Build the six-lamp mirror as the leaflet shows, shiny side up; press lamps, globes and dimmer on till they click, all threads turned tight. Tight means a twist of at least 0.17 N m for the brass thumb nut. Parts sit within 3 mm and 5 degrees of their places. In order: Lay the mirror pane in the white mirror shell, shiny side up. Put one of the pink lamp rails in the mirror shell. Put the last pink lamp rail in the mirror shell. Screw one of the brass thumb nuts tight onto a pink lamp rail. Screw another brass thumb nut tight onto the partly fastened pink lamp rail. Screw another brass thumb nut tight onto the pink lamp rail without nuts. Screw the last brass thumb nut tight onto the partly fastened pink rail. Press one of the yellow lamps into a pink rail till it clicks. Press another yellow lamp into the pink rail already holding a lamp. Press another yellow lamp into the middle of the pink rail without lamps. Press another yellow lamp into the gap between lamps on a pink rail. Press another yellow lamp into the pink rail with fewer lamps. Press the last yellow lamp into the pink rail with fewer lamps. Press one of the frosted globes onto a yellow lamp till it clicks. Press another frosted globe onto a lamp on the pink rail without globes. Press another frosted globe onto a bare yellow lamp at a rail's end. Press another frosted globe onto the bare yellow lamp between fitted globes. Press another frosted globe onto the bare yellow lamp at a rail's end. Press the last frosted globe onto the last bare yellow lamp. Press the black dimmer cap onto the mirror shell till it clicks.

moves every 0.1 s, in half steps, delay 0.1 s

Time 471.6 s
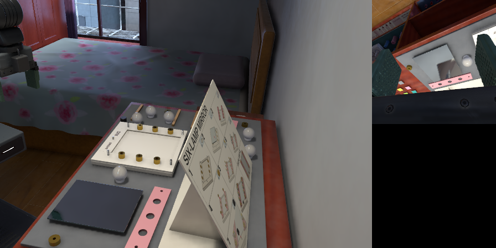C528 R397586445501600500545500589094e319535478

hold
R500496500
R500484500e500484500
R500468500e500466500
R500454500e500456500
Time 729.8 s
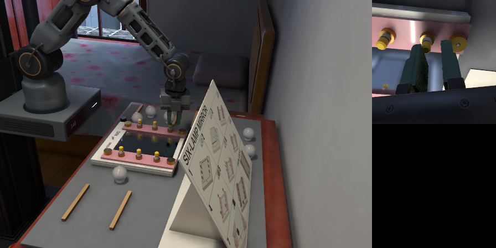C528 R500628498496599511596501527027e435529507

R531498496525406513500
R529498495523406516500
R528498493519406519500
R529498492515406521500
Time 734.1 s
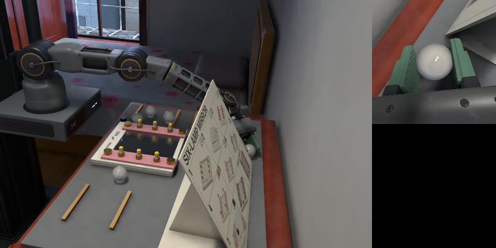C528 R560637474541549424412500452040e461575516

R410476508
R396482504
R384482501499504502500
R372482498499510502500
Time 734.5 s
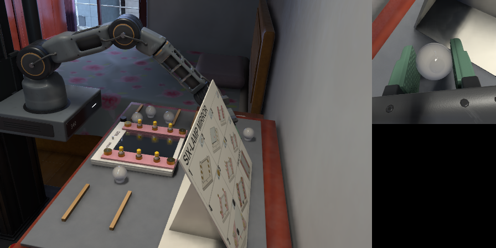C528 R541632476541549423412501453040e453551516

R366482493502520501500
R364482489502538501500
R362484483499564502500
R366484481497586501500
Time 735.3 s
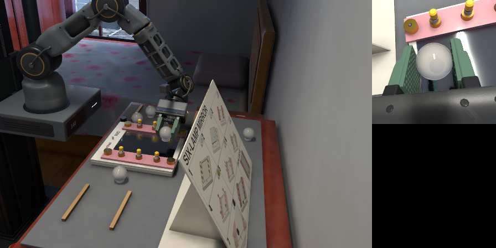C528 R488626470463550421410501543040e448542513

R437492499502614501500
R445494501502614501500
R453492504500614500500
R459494505500614500500
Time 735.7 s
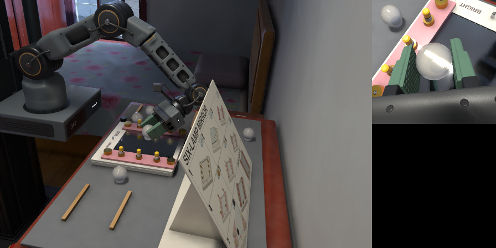C528 R475624470417550474470501596040e450550499

R465494504502614501500
R471494501502614501500
R478496498500614500500
R483498494500614500500
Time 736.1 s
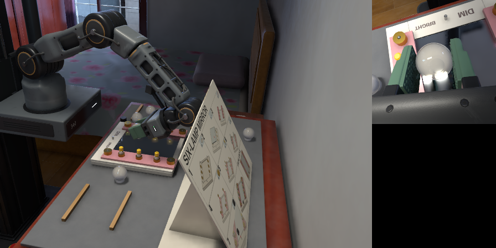C528 R468623471429550550558501581040e443551482

R487498490500616500500
R491498485501616498500
R493498481501614498500
R493498477500614500500
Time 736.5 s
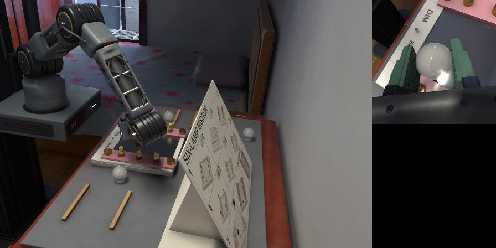C528 R465622468489549586599500513040e428542471

R495496471499614502500
R493496465497612501500
R493500465497600501500
R493504470500582500500
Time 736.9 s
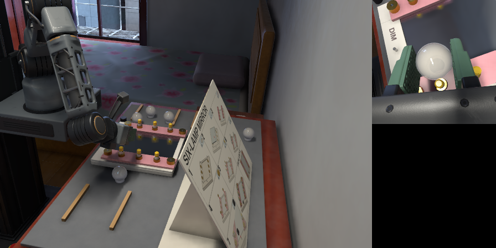C528 R464622461554550568578500438040e411530471

R494504480500556500500
R496502488499532502500
R499500494499514502500
hold
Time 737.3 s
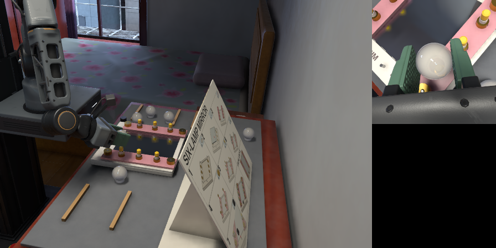C528 R463623458571550550558500418040e407526473

hold
R502514501
R500528500
R500534500
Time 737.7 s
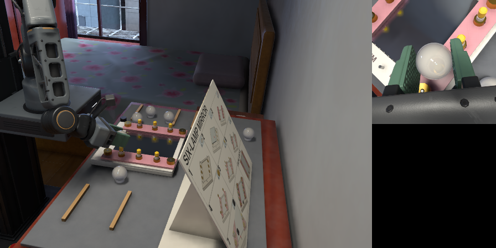C528 R463625458571550550557500418040e408528472

R499528502
R499520502
R500514500
R500510500
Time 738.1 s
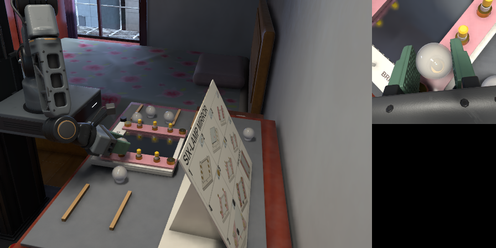C528 R463630458571550550557500418040e409531469

R500508500
R500506500
hold
hold
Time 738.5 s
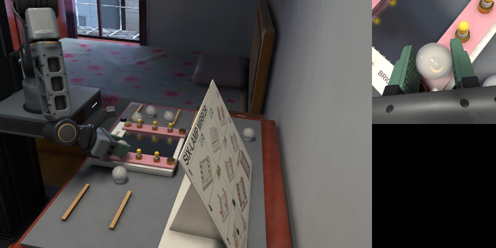C528 R463632458571550550557500418040e409532468

hold
R500504500
R502508501
R502510501
R503512502
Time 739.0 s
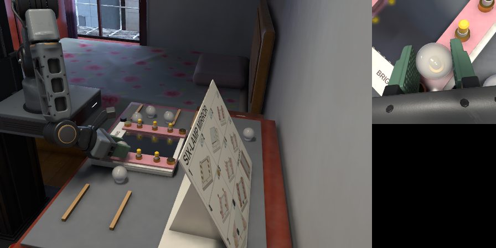C528 R463632458571550550557500418040e410532468

R503512502500500500500
hold
hold
hold
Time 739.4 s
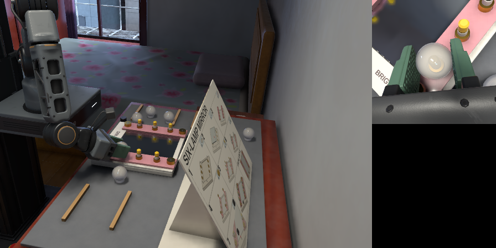C528 R463632458572549550557499418040e410533467

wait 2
R502506501
R502502501
R502498501
R502496501
R502494501
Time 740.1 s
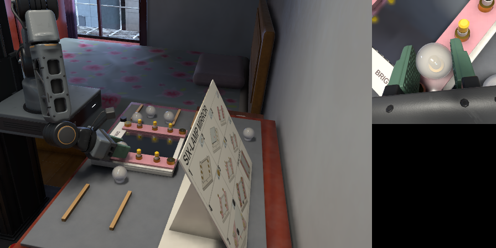C528 R463632458571550549557499418040e410533468

hold
hold
R500498500502500501510
R500500500
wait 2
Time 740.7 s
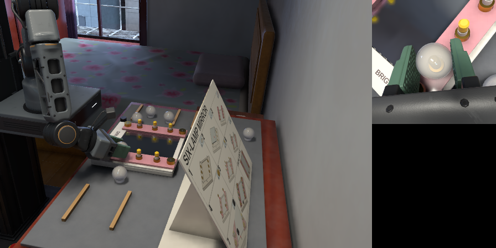C528 R463632458571550550557499418045e410532468

hold
hold
hold
R500470500
R508442502500502500505
